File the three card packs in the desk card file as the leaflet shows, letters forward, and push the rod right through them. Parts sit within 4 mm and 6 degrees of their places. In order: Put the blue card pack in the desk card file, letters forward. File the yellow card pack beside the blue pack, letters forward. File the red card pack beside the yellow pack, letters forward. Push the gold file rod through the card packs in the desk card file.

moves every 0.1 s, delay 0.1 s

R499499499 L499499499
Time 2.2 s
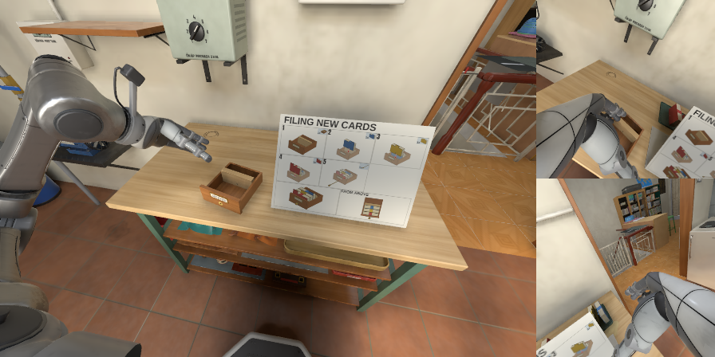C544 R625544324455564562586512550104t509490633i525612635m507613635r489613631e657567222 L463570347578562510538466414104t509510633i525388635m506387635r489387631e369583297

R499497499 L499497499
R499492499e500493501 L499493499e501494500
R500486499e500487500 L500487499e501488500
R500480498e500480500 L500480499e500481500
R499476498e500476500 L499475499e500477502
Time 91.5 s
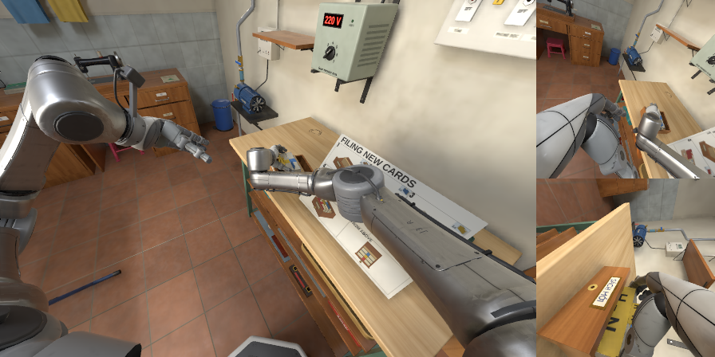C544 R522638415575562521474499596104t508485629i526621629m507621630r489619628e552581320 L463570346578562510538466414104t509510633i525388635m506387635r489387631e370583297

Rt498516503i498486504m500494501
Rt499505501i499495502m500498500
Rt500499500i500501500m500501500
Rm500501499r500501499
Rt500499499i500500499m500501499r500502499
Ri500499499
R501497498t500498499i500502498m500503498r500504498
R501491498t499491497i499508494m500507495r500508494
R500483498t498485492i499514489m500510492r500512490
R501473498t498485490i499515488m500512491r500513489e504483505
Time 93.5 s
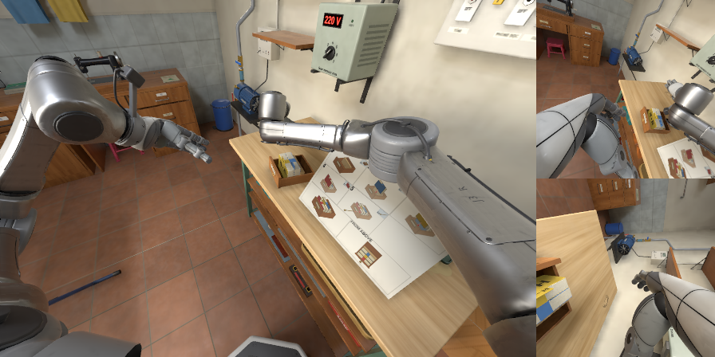C544 R529591428570563532459500591104t506463616i525638616m506639616r489639612e566552325 L463570346578562510538466414104t509510633i525388635m506387635r489387631e370583296

R507451522500487501500e499473500
R507454522500485502500
R508458522500483502500
R511467518499482502500
R514477514499481502500
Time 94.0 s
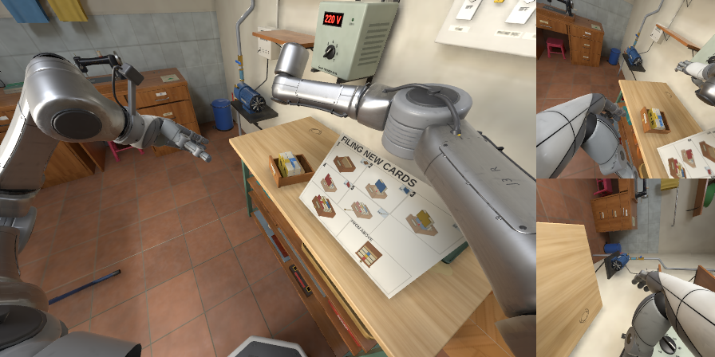C544 R532567441559565548437500577104t506463616i525638616m506639616r489639612e568539324 L463569346578562510538466414104t509510633i525388635m506387635r489387631e370583297

R518487508499481502500
R524496502499481502500
R531507495499481502500
R536515489499481502500e547507491
R540524484498483501500e548510487
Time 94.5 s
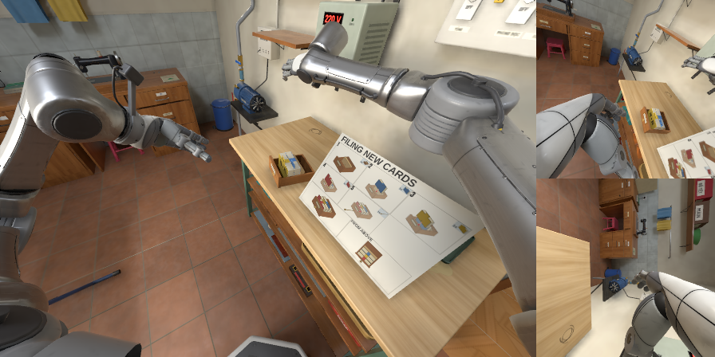C544 R542565444538567563414500552104t506463616i525638616m506639616r489639612e587539321 L463570346578562510538466414104t509510633i525388635m506387635r489387631e370583296

R542528480498484501500e547513485
R543533477498486501500e545517483
R544533476498487501500
R544534474497488501500
R542533474498490501500
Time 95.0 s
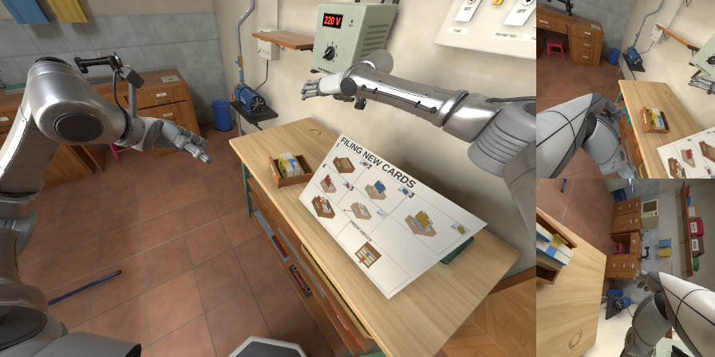C544 R562580435520569570404500527104t506463616i525638616m506639616r489639612e611547311 L463570346578562510538466414104t509510633i525388635m506387635r489387631e369584296

R541533474498491501500
R540534474498492500500
R541534473498492500500
R542535472497492500500e521521481
R541534473498492500500e518520482
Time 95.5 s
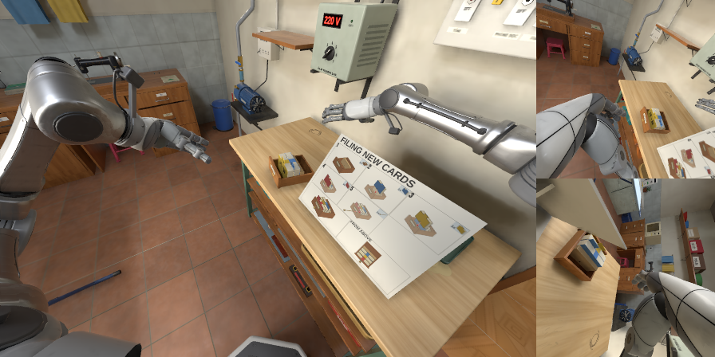C544 R583596423508570571401500512104t506463616i525638616m506639616r489639612e626557300 L463570346578562510538466414104t509510633i525388635m506387635r489387631e369584296

R540533473498493500500e516521481
R539533473498493500500e513521483
R540533473498494500500
R539533473498494500500
R538531473498494500500
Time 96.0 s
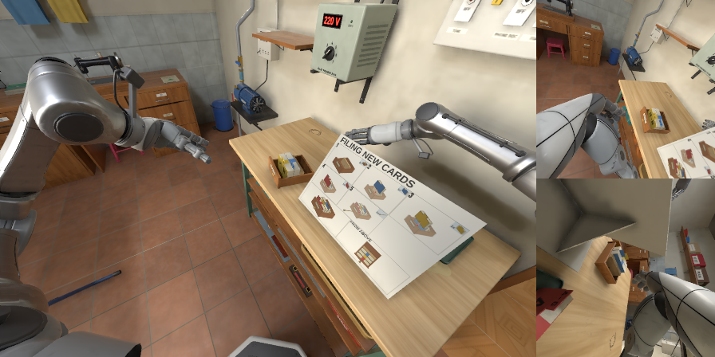C544 R603613410500571571400500500104t506463616i525638616m506639616r489639612e635567289 L463571346578562510538466414104t509510633i525388635m506387635r489387631e369584296

R531525478498495500500
R522519484499497500500
R511510491499498500500
R504504495
hold
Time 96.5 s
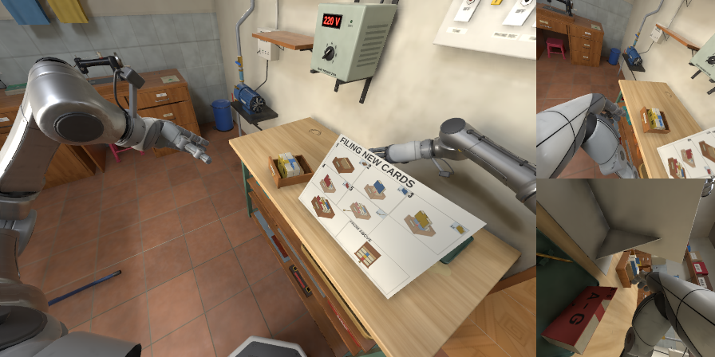C544 R615623402495572569400500493104t506463616i525638616m506639616r489639612e636572285 L463571346578562510538466414104t509510633i525388635m506387635r489387631e369584296

hold
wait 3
R499499499
R498499500
hold
hold
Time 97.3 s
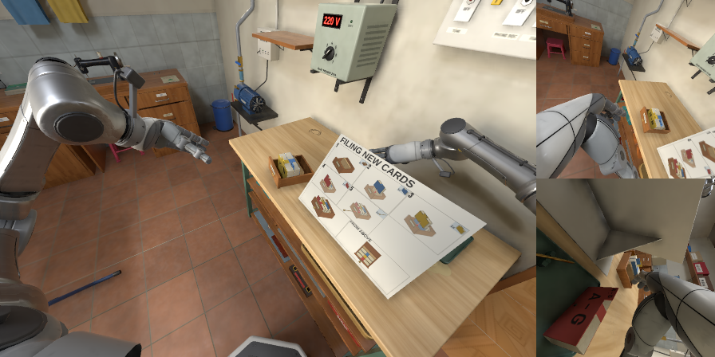C544 R614623402495572569400500493104t506463616i525638616m506639616r489639612e636572286 L463571346578562510538466414104t509510633i525388635m506387635r489387631e369584296

hold
R499506499t500503502i500497503m500497503r500496503e496502504
R499513499t500506505i500494506m500493506r500493506e495505505
R499520500t501510509i500491509m500490509r500490509e492511505
R499523500t501511508i500489509m500489509r500489509e491513505
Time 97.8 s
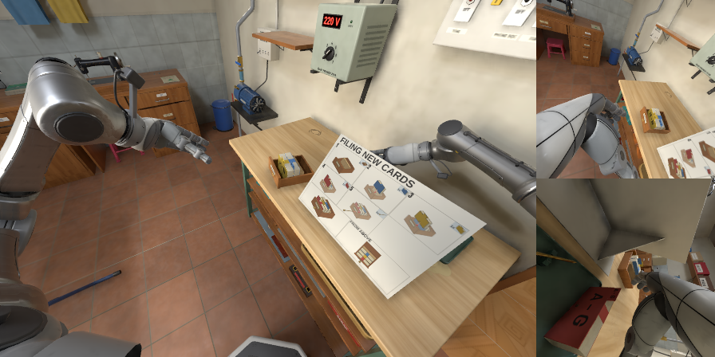C544 R614627402495572569400500493104t506466619i525634620m506634620r489634616e635574287 L463570346578562510538466414104t509510633i525388635m506387635r489387631e369584296

R499523499t501511506i500488509m500489509r500489509
R500519498t501510504i500493505m500495504r500495504
R500514498i500494503m500495503r500495503
R499509499i500497501m500499500
R499505499t498498499i500493503m500496501r500494504
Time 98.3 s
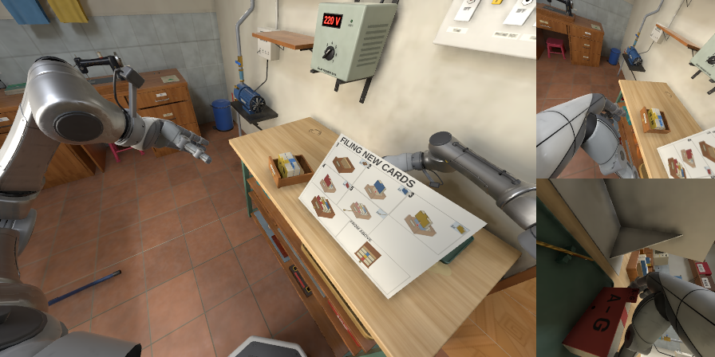C544 R614637402495572569400500493104t508480628i525622629m506623630r489623626e633579288 L463570346578562510538466414104t509510633i525388635m506387635r489387631e369583296

R500502499500501500500t498510504i500488504m500494501r500494503
Rt498523508i499483505m500491502
Rt498526508
Rt499527508i499486505m500493502r500498502
Rt499527507
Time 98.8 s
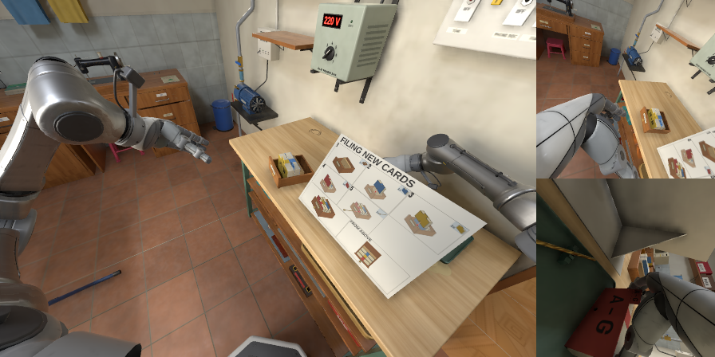C544 R614638403496572569400500494104t507480629i525618631m506617631r489616629e633579288 L463570346578562510538466414104t509510633i525388635m506387635r489387631e369584297

Rt499526506
Rt499526506i499485504m500494501
Rt499525506i499484504
Rt499525506
R500500499t499526506
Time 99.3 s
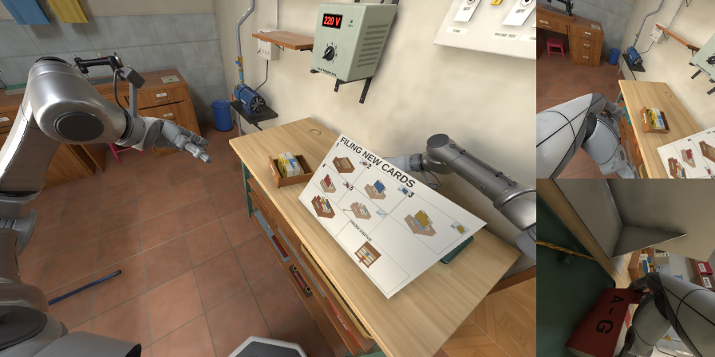C544 R614638403496572569400500494104t508481629i525618631m506617632r489615631e633579288 L463570346578562510538466414104t509510633i525388635m506387635r489387631e369584297

R500495499t499526506i499486504
R500487499500500500500t499526506
R500473499t499526506
R499462498t499526506e507480499
R498452498t499526506e508474498
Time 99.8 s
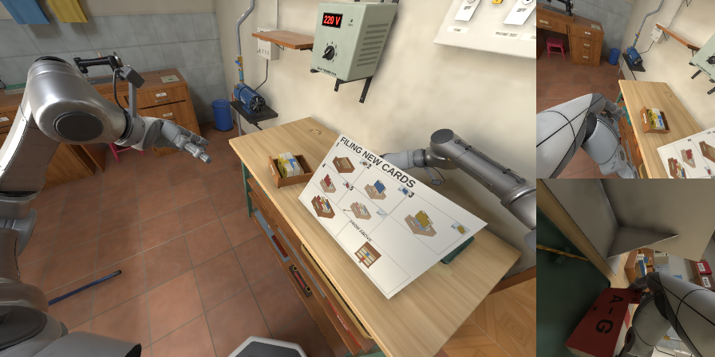C544 R614629402496572569400500494104t508481629i526618631m507617632r489615631e635574286 L463570346578562510538466414104t509510633i525388635m506387635r489387631e369583296

R498452499t499526506e505477500
R499467500t500526506i498486504e501486503
Rt500526506
R499498499t500526506
Rt500526506
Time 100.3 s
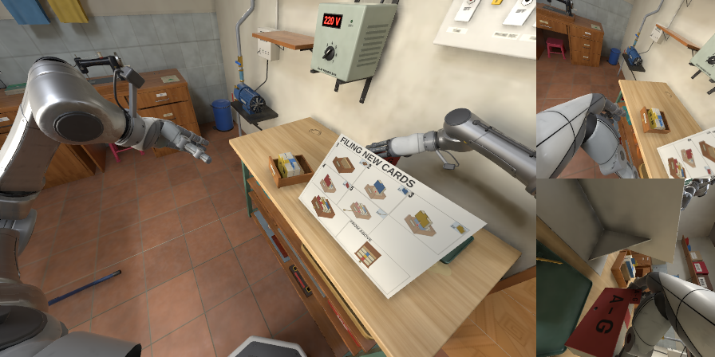C544 R614616402496572569400500494104t508481629i525618631m507617632r489615631e638567285 L463570346578562510538466414104t509510633i525388635m506387635r489387631e369583296

Rt500526506
Rt500526506
R499497499t500526506
R496488501500501500500t500526506i498487504
R491476503500503500500t501526506
R484463506500505500500t501526506
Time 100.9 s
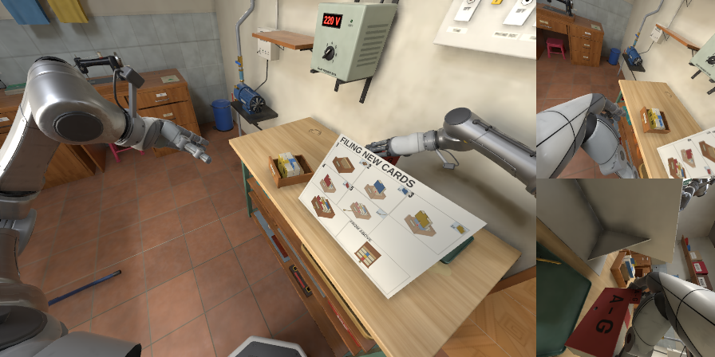C544 R612613403496572569400500495104t508481629i525618631m506617632r489615631e638565285 L463570346578562510538466414104t509510633i525388635m506387635r489387631e369583296

R478456510501506500500t501526506e497478509
R472454513501507500500t501526506e494475512
R467455516500508500500t501526506e490475515
R463458518500508500500t501526506m500493501e486474520
R461460519501509500500t501526506e483476522
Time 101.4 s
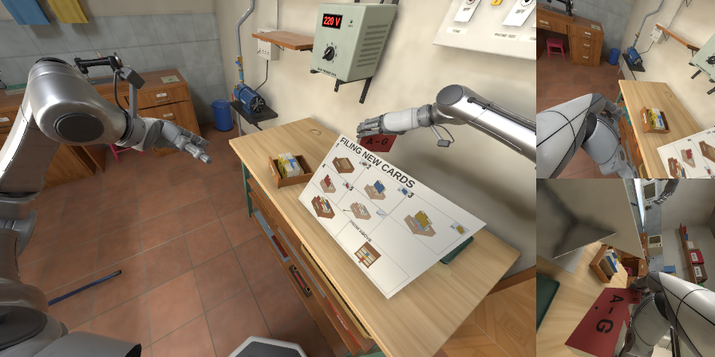C544 R600592410505572569400500507104t508482629i525619631m506617632r489615631e635552291 L463571346578562510538466414104t509510633i525388635m506387635r489387631e369584296

R459462520501509500500t501526506e479478523
R457465521501509500500t501526506
R456470522501509500500t501526506
R455474522501510500500t501527506
R453479523501510500500t501527506
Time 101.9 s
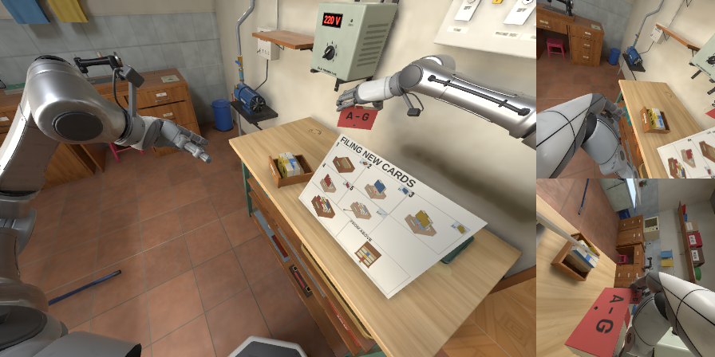C544 R579575422516572567403500524104t508482629i525619631m507617632r489615631e622542303 L463570346578562510538466414104t509510633i525388635m506387635r489387631e369583296

R451482523501511500500t501527506
R449488523501511500500t502527506e453494531
R447493522501512500500t502527506e449496529
R446500520501513499500t502527507m499493501e445501527
R446506518501514499500t502527507e441507525
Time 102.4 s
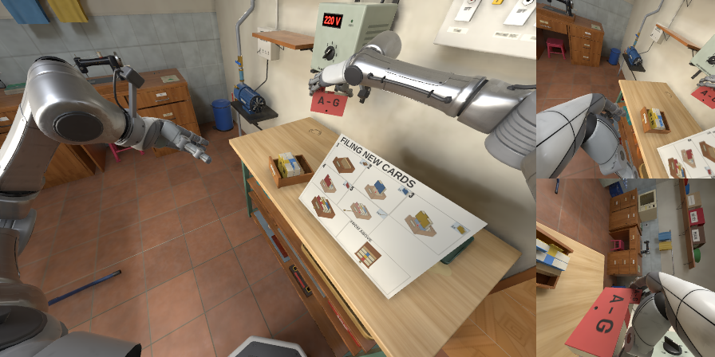C544 R553569434530573562410500543104t508482629i525619631m507617632r489615631e599538317 L463571346578562510538466414104t509510633i525388635m506387635r489387631e369583296

R448512514501515500500t502527507e441511521
R450518508501516500500t502527506
R453524501501517500500t502527506m500493501
R457529495501519499500t502527506
R463534487501520499500t502527506
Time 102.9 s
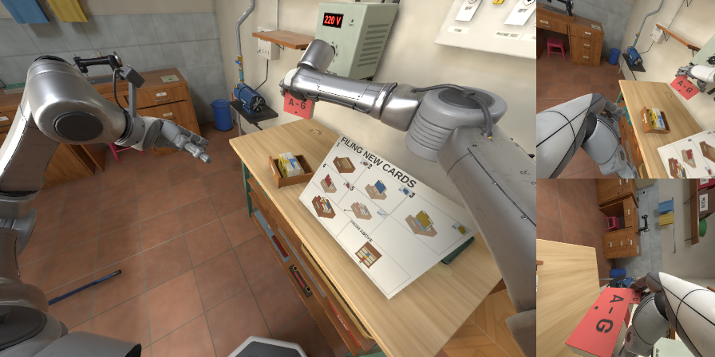C544 R527577439546573551426500567104t508482630i525619631m506617632r489615631e571545325 L463570346578562510538466414104t509510633i525388635m506387635r489387631e369583296

R469537481501520499500t502527506
R477538474501519500500t502527506
R483537469500519500500t502527506i498487504
R489535465500519499500t502527506e480519499
R492533465500517499500t502526506
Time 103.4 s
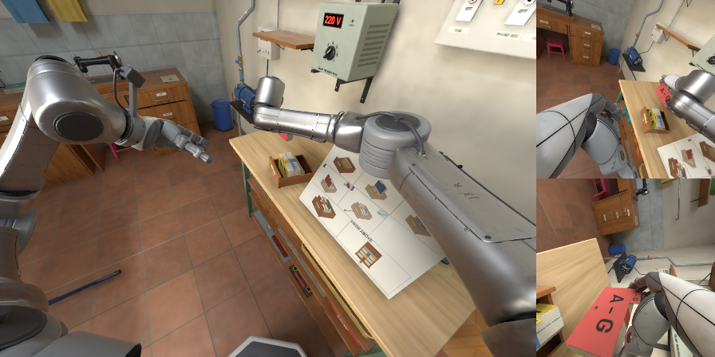C544 R514596427561572533453499588104t508482630i525619631m506618631r489615631e558556325 L463570346578562510538466414104t509510633i525388635m506387635r489387631e370583296

R496529468500514499500t502526506
R498526473499511499500t502526506m500492501
R501520481499508499500t502526506
R501514489t502526506
R501507494t502526506
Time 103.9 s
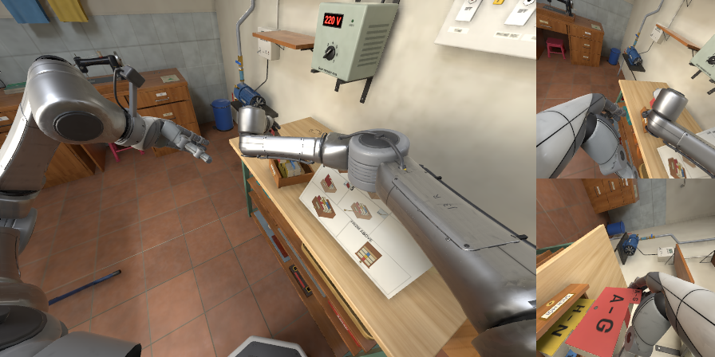C544 R513609414567571520472499596104t508482630i525619630m506618631r489615631e556563324 L463570346578562510538466414104t509510633i525388635m506387635r489387631e370583296

Rt502526506
R501498498499501500500t502527506
Rt502527506i499487504
Rt502527506
Rt502527506
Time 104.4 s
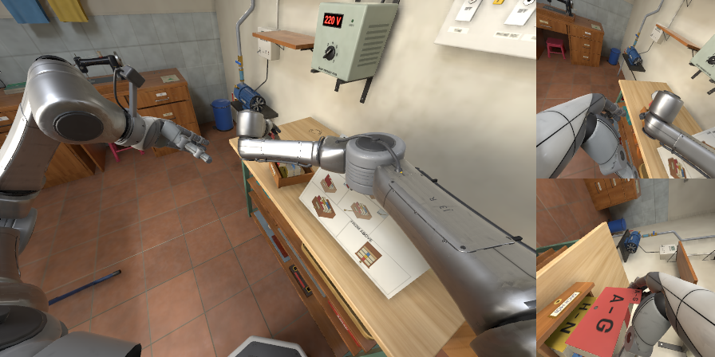C544 R512611413567571519473501596104t508482630i525620630m506618631r489615631e555563324 L463570346578562510538466414104t509510633i525388635m506387635r489387631e370583296

Rt502526506
Rt502526506
Rt502526506
Rt502527506
R502498498t502527506
R503498498t502527506
Rt502527506
Rt502527506
Rt502527506
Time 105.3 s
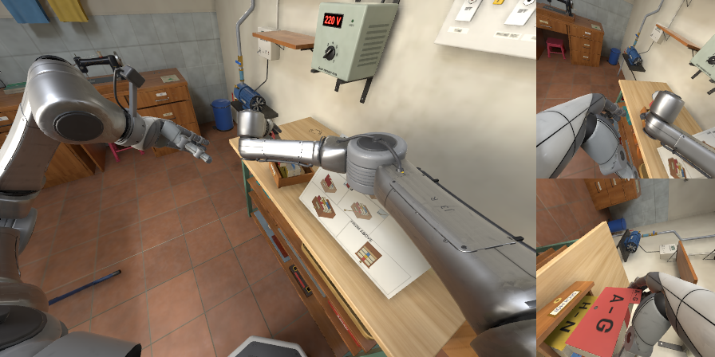C544 R513611413567571519473501596104t508482630i525620630m506618631r489615631e556563324 L463570346578562510538466414104t509510633i525388635m506387635r489387631e370583296

Rt502527506
R501501498501500499500t502527506
R501507497501500498500t502527506
R501512497500500497500t502527506
R501516498t502527506
R502516499500500498500t502527506
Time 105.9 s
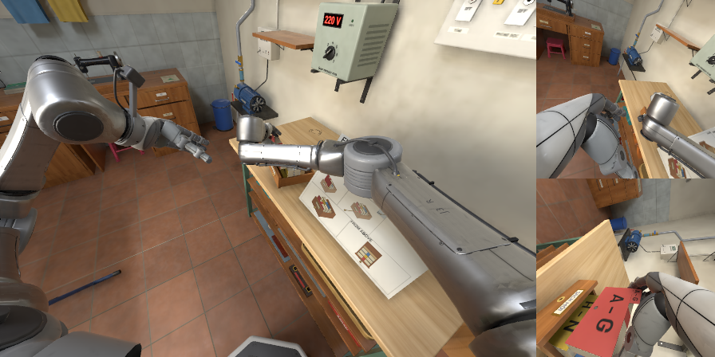C544 R513615413570569519473501596104t508482630i525620630m506618631r489615631e554566324 L463570346578562510538466414104t509510633i525388635m506387635r489387631e370583296

R502514499t502527506
R503508499t502527506
R503506499t502527506
R503506499502500501500t502527506e499503499
R503508497504500502500t502527506e503505499
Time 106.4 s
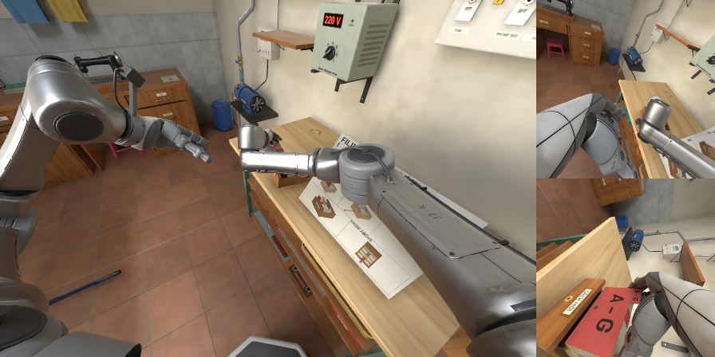C544 R514621413570568520473500596104t508482630i525620630m506618631r489615631e553570323 L463570346578562510538466414104t509510633i525388635m506387635r489387631e370583296

R503506496505500503500t502527506e505507500
R502503497t502527506e501505500
Rt502527506
hold
hold
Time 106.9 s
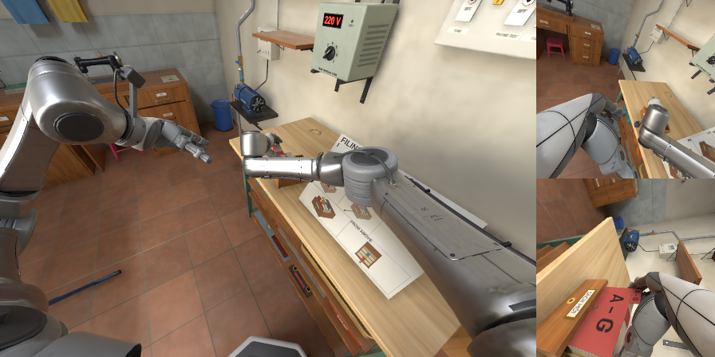C544 R514624413569569522473496596104t508482630i525620630m507618631r489615631e556571323 L463571346578562510538466414104t509510633i525388635m506387635r489387631e370583296

hold
R502500497501500501500
R502502496503500502500
R503505497503500502500
R503506498501500502500
